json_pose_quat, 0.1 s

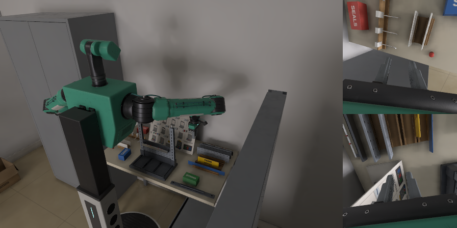R 600 -287 188, 1 0 -100, -100 1 -1, 26. L 447 349 185, 35 -1 -94, -94 2 -35, 36. Base. Camera -706 -856 1149, 76 44 -48, 49 -87 -4
{"right": {"position": [0.600, -0.287, 0.188], "rotation": [0.002, -0.705, 0.709, -0.005], "gripper": 0.026}, "left": {"position": [0.447, 0.349, 0.185], "rotation": [0.125, -0.689, 0.702, -0.127], "gripper": 0.036}, "base": [0.000, 0.000, 0.000]}

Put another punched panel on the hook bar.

{"right": {"position": [0.611, -0.337, 0.186], "rotation": [0.002, -0.705, 0.709, -0.007]}}
